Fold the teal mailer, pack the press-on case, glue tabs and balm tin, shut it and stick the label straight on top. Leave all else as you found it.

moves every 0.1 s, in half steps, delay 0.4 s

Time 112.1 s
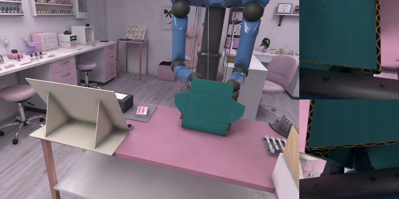C522 R547622487471575441594512469023e550579600 L597626472478578441595501467013e648580576

hold
R501514498
R499522497
R498526499
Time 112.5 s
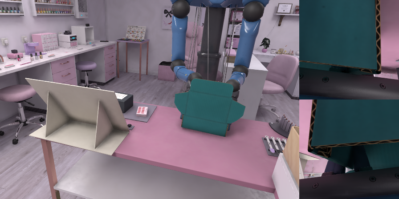C522 R547622487472575441594511469019e550579600 L597626471479578441595501467013e648580576

R501528498
R503534499505500504500
R501540498505500504505
R501540498
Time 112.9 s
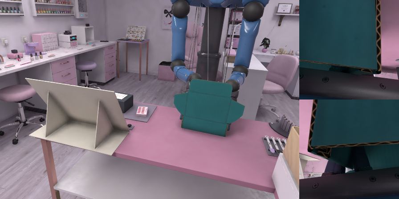C522 R547623487472575441594511469019e550579600 L597626472479578440595500468013e648580576

R503536499
hold
R502530496
hold
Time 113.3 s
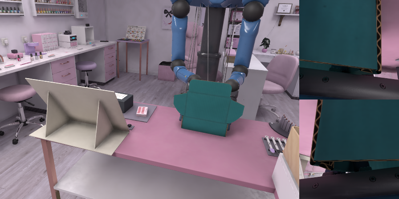C522 R546625487471575441594513469018e550579600 L597626472480578440595499468013e648580576

hold
hold
R501500494495506497522
R503474493494506488527
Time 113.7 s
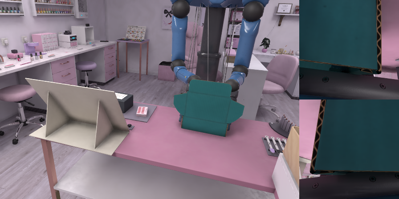C522 R546627488471577444595514471023e550579599 L597626472480578440595500468013e648580576

R502442492498504486500 L503510499
R500424500505502485540 L500504500
R490422511512502484536 L495504502
R478430523518502486500 L485504504
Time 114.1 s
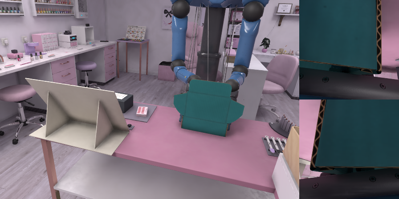C522 R547627488473579445595512471023e550579599 L597626472480578440595500468013e648580576

R460446543520502490500 L474504508
R443462564522502491500 L465504512
R429474579521500492500 L456504514
R429480579519500493500 L448504517
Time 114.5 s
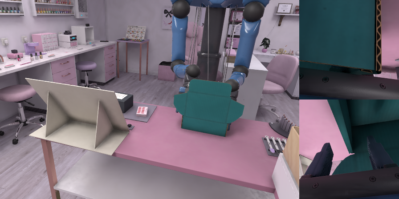C522 R546612489482584449595502469073e549579596 L596626472480578440595500468013e648580576

R456490550513500495500 L445504518
R485498517 L448504517
R497500501 L448504517
L448504517
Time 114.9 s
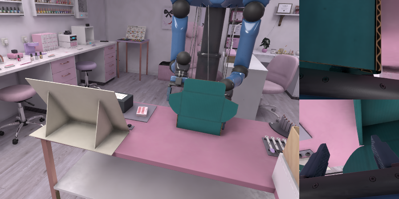C522 R535603502487592463595500469080e547579597 L589626474480577440595500469013e646580575

L450504516
L453504515
L461504512
L471504510497500501522
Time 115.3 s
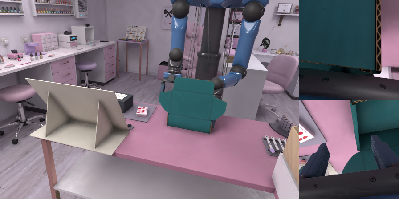C522 R529602508489594468595500469080e546579599 L578626478480577440595500469013e643579572

L484502506
L495500502
hold
L500496500500500500516
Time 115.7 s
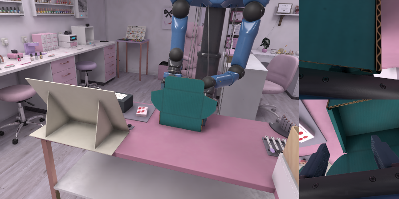C522 R529602508489594468595500469080e546579599 L568626481480577440595500468013e638578570

L501466503503500499500
L503432504505500498500
L512420508508504497500
L523426511509512495500
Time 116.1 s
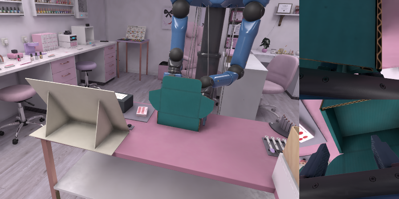C522 R529602508489594468595500469080e546579599 L566626481480577439595500468035e638578570

L551438513512530494500
L579452515512544493500
L600466514510550494500
L611478508509548495500
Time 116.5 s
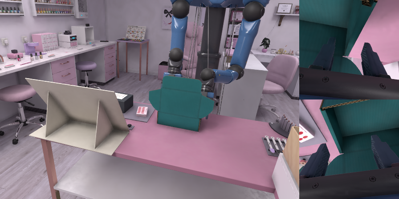C522 R529602508489594468595500469080e546579599 L567614482480580443594500467050e637578569

L616490498505536498500
L616498489502526501500
L614502483499520502500
L618502481498518504500
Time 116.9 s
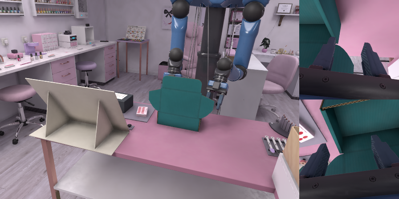C522 R529602508489594468595500469080e546579599 L583603485469585457581499441050e644579572

L619504479498516504500
L619504479498516504500
L619504479499516502500
L610504479499514502500
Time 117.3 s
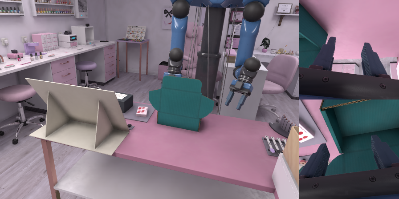C522 R529602508489594468595500469080e546579599 L608601483460585466566501425050e650580576

L568504488499508502500
L523502498
L502500501499500497500
hold
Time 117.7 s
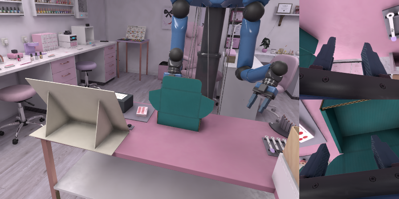C522 R529602508489594468595500469080e546579599 L633602479453583471555502417050e652579571

L500498500
hold
R500498500
R499498502
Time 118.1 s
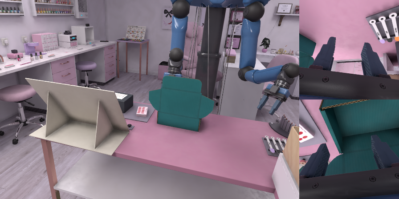C522 R529602508489594468595500469080e546579599 L642602477451583472552502415050e654579568

hold
hold
R499500502
hold
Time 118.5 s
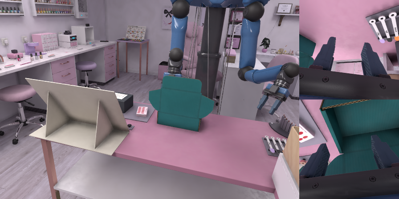C522 R529602508489594468595500469080e546579599 L642602477452583472552501415050e654579568

B500497500
B500488500
B499475500
B499463499
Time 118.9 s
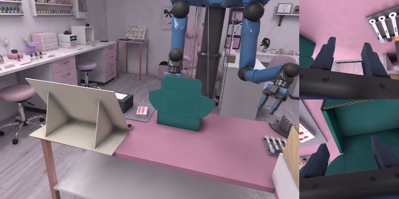C522 R529602509489594468595500469080e546579599 L642602477452583472552501415050e654579568

B499454499
B499450500
B498450500
B498453500
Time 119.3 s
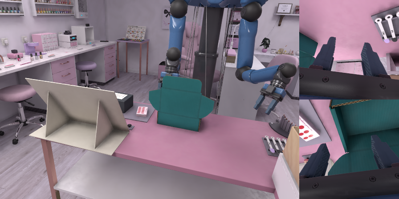C522 R523601510489594469595501469080e541579601 L636603479451583472552502415050e649579569

B499460500
B500470500
B500483500
hold
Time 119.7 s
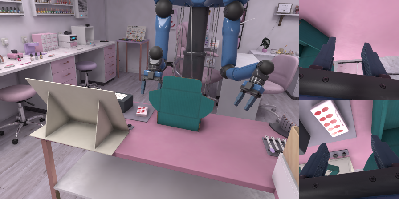C522 R500602518490594468595500468080e520579607 L613602486452583472552501415050e629579576

hold
hold
hold
hold
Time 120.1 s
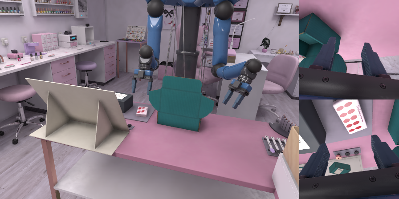C522 R489602521490594468595500469080e507579612 L602602490452583472552501415050e616579580

L495498502
hold
hold
hold
